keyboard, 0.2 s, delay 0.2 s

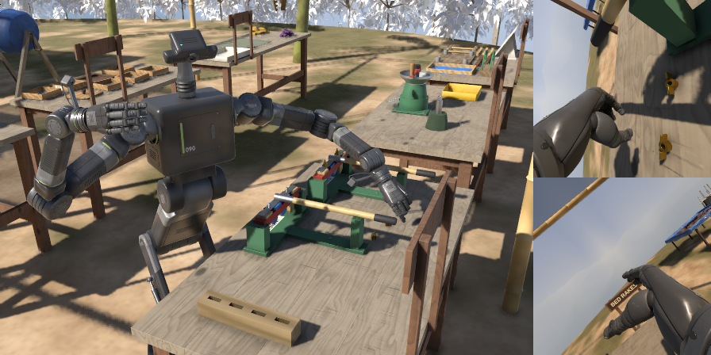R -320 360 1237, 96 1 29, 28 -28 -92, 96, tips 15 -12 123, 21 106 124, 4 106 125, -13 107 122, -28 104 102. L 450 877 1596, 44 89 9, -20 0 98, 18, tips 15 -24 125, 15 -69 125, 7 -43 75, -10 -40 66, -21 -39 60. Base. Camera 945, -1 41 91, 100 2 0

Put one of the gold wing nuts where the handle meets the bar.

L> a14 r3 s5 q2 j2
